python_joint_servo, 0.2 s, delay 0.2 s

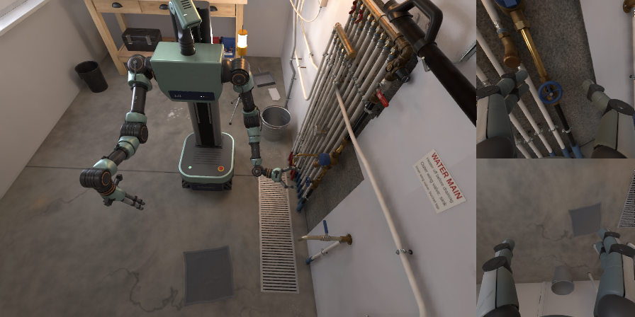R joints 57 0 58 0 -115 -90, 656 -237 740, 0 0 -100, 0 100 0, 126, tips 0 -75 146, 12 74 147, -12 74 147. L joints -5 15 57 -91 -73 -162, 364 600 521, 26 96 9, 90 -20 -39, 86, tips 0 52 146, 12 -51 147, -12 -51 147. Torso joints 473. Camera 1001 256 1624, -57 -1 -82, -4 100 2
right.servo_j([0.991, 0.000, 1.008, -0.001, -1.999, -1.571])
right.gripper.move(0.126)
right.move_thumb(0.000, -0.075, 0.146)
right.move_index(0.012, 0.074, 0.147)
right.move_middle(-0.012, 0.074, 0.147)
left.servo_j([-0.088, 0.267, 0.994, -1.586, -1.282, -2.831])
left.gripper.move(0.086)
left.move_thumb(0.000, 0.052, 0.146)
left.move_index(0.012, -0.051, 0.147)
left.move_middle(-0.012, -0.051, 0.147)
torso.move(0.473)

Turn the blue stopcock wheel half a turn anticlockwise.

right.servo_j([1.004, -0.001, 1.017, -0.002, -2.021, -1.571])
left.servo_j([-0.117, 0.276, 1.067, -1.561, -1.284, -2.878])
torso.move(0.432)
